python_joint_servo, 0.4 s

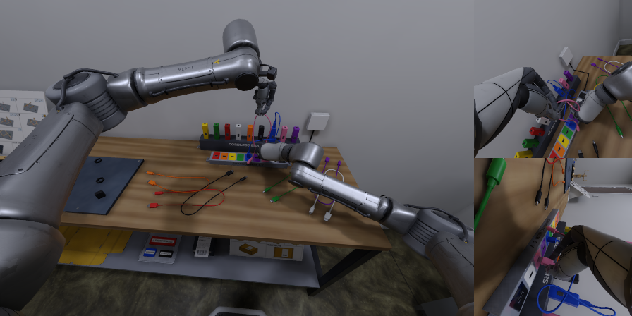R joints 43 43 -55 108 29 -35 -31, 723 -77 61, 82 3 -58, -2 100 4, 3, tips 16 37 134, 17 64 135, 7 48 68, -11 47 60. L joints 89 39 -63 103 69 -74 51, 674 -42 276, 0 0 -100, -83 56 0, 0, tips 19 -45 124, 19 -58 125, 7 -48 69, -11 -46 62. Torso joints 651. Base. Head 4 42. Camera 139 5 556, 74 6 -68, 7 -100 0
right.servo_j([0.752, 0.751, -0.954, 1.878, 0.505, -0.610, -0.541])
right.gripper.move(0.003)
right.move_thumb(0.016, 0.037, 0.134)
right.move_index(0.017, 0.064, 0.135)
right.move_middle(0.007, 0.048, 0.068)
right.move_ring(-0.011, 0.047, 0.060)
left.servo_j([1.545, 0.672, -1.103, 1.791, 1.197, -1.299, 0.882])
left.gripper.move(0.000)
left.move_thumb(0.019, -0.045, 0.124)
left.move_index(0.019, -0.058, 0.125)
left.move_middle(0.007, -0.048, 0.069)
left.move_ring(-0.011, -0.046, 0.062)
torso.move(0.651)
base.move(0.000, 0.000, 0.000)
head.move(0.074, 0.737)

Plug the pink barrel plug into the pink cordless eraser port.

right.servo_j([0.737, 0.750, -0.954, 1.889, 0.491, -0.615, -0.536])
right.gripper.move(0.000)
right.move_thumb(0.018, 0.058, 0.127)
right.move_index(0.020, 0.045, 0.128)
left.servo_j([1.545, 0.671, -1.103, 1.789, 1.197, -1.299, 0.880])
left.move_thumb(0.020, -0.053, 0.120)
left.move_index(0.021, -0.051, 0.121)
left.move_middle(0.007, -0.048, 0.070)
left.move_ring(-0.011, -0.045, 0.063)
head.move(0.073, 0.737)
